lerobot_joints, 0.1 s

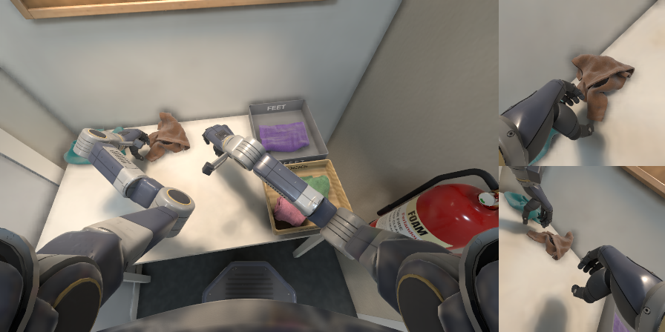R joints 2 30 -52 83 7 -44 19, 533 126 941, 29 23 -93, 73 57 37, 36, tips 15 21 124, 21 72 125, 4 73 125, -13 73 122, -28 74 109. L joints -1 39 58 69 1 -68 -58, 572 411 871, 7 -1 -100, -100 1 -7, 56, tips 15 -11 124, 21 -82 125, 4 -82 125, -13 -83 121, -27 -84 109. Torso joints 661. Base. Head 0 58. Camera 103 1 1507, 53 0 -85, 0 -100 0
{"right_j1.pos": 1.9, "right_j2.pos": 30.2, "right_j3.pos": -52.3, "right_j4.pos": 82.7, "right_j5.pos": 7.5, "right_j6.pos": -44.1, "right_j7.pos": 19.1, "right_grip.pos": 38, "right_thumb_x.pos": 14.9, "right_thumb_y.pos": 21.3, "right_thumb_z.pos": 124.1, "right_index_x.pos": 21.2, "right_index_y.pos": 72.1, "right_index_z.pos": 125.1, "right_middle_x.pos": 4.1, "right_middle_y.pos": 72.6, "right_middle_z.pos": 125.2, "right_ring_x.pos": -12.5, "right_ring_y.pos": 73.2, "right_ring_z.pos": 121.8, "right_little_x.pos": -27.8, "right_little_y.pos": 74.5, "right_little_z.pos": 109.4, "left_j1.pos": -1.4, "left_j2.pos": 39.5, "left_j3.pos": 57.9, "left_j4.pos": 69.2, "left_j5.pos": 1.3, "left_j6.pos": -68.0, "left_j7.pos": -57.6, "left_grip.pos": 58, "left_thumb_x.pos": 15.0, "left_thumb_y.pos": -11.4, "left_thumb_z.pos": 124.1, "left_index_x.pos": 21.0, "left_index_y.pos": -82.1, "left_index_z.pos": 125.4, "left_middle_x.pos": 3.7, "left_middle_y.pos": -81.9, "left_middle_z.pos": 125.1, "left_ring_x.pos": -12.8, "left_ring_y.pos": -82.7, "left_ring_z.pos": 121.5, "left_little_x.pos": -27.3, "left_little_y.pos": -84.4, "left_little_z.pos": 109.2, "t1.pos": 660.6, "forward.pos": 0.0, "left.pos": 0.0, "turn_left.pos": 0.0, "pan.pos": -0.1, "tilt.pos": 58.0}

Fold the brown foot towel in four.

{"right_j1.pos": 1.9, "right_j2.pos": 30.2, "right_j3.pos": -52.3, "right_j4.pos": 82.7, "right_j5.pos": 7.5, "right_j6.pos": -44.1, "right_j7.pos": 19.1, "right_grip.pos": 38, "right_thumb_x.pos": 15.0, "right_thumb_y.pos": 21.0, "right_thumb_z.pos": 124.1, "right_index_x.pos": 21.2, "right_index_y.pos": 72.1, "right_index_z.pos": 125.1, "right_middle_x.pos": 4.1, "right_middle_y.pos": 72.7, "right_middle_z.pos": 125.2, "right_ring_x.pos": -12.5, "right_ring_y.pos": 73.2, "right_ring_z.pos": 121.7, "right_little_x.pos": -27.8, "right_little_y.pos": 74.6, "right_little_z.pos": 109.4, "left_j1.pos": -4.9, "left_j2.pos": 38.8, "left_j3.pos": 58.9, "left_j4.pos": 70.6, "left_j5.pos": -2.7, "left_j6.pos": -63.4, "left_j7.pos": -49.1, "left_grip.pos": 59, "left_thumb_x.pos": 15.1, "left_thumb_y.pos": -11.4, "left_thumb_z.pos": 124.1, "left_index_x.pos": 21.0, "left_index_y.pos": -82.0, "left_index_z.pos": 125.4, "left_middle_x.pos": 3.8, "left_middle_y.pos": -82.0, "left_middle_z.pos": 125.1, "left_ring_x.pos": -12.8, "left_ring_y.pos": -82.6, "left_ring_z.pos": 121.5, "left_little_x.pos": -27.2, "left_little_y.pos": -84.9, "left_little_z.pos": 109.2, "t1.pos": 660.6, "forward.pos": 0.0, "left.pos": -0.1, "turn_left.pos": 0.0, "pan.pos": -0.1, "tilt.pos": 58.0}
